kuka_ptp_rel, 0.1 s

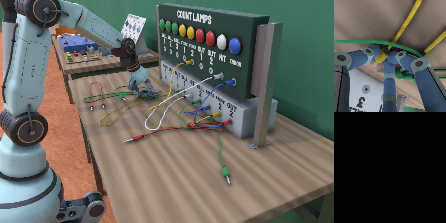R joints -22 0 114 -18 30 -75, 488 156 14, 41 8 -91, -30 95 -5, 10, tips 0 -25 147, 3 2 146, -9 4 149. Torso joints 18. Base. Camera 113 -923 473, 35 83 -43, 91 -41 -3

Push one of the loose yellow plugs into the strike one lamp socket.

PTP_REL {A1 -0.02, A2 -0.02, A3 0.02, A4 -0.05, A5 0.00, A6 0.06}
GRIP(5.0)
SET_thumb({thumb_x 0.0, thumb_y 9.4, thumb_z -5.7})
SET_index({index_x -12.8, index_y -7.5, index_z -11.4})
SET_middle({middle_x 12.9, middle_y -7.6, middle_z -11.9})
